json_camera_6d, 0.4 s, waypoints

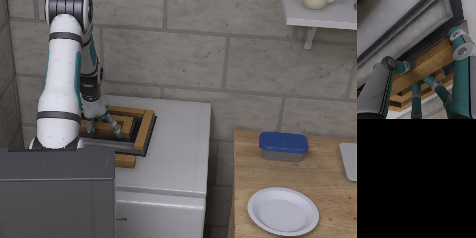R -279 16 1973, -5 61 79, 15 -78 61, 28, tips 0 -24 146, 89 -29 145, 13 17 145, -12 17 145, -89 -29 145. Base. Camera 2016, 5 -83 -55
{"arm": {"position": [-0.279, 0.016, 1.973], "rotation": [-0.988, -0.146, 0.051, 0.147, -0.779, 0.610], "gripper": 0.028, "thumb": [0.000, -0.024, 0.146], "index": [0.089, -0.029, 0.145], "middle": [0.013, 0.017, 0.145], "ring": [-0.012, 0.017, 0.145], "little": [-0.089, -0.029, 0.145]}, "base": [0.000, 0.000, 0.000]}

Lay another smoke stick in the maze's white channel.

{"arm": {"position": [-0.279, 0.021, 1.983], "rotation": [-0.989, -0.134, 0.059, 0.131, -0.629, 0.766], "gripper": 0.013, "thumb": [0.000, -0.007, 0.138], "index": [0.089, -0.029, 0.145], "middle": [0.013, 0.006, 0.141], "ring": [-0.013, 0.005, 0.141], "little": [-0.090, -0.029, 0.145]}, "base": [-0.001, 0.000, 0.000]}
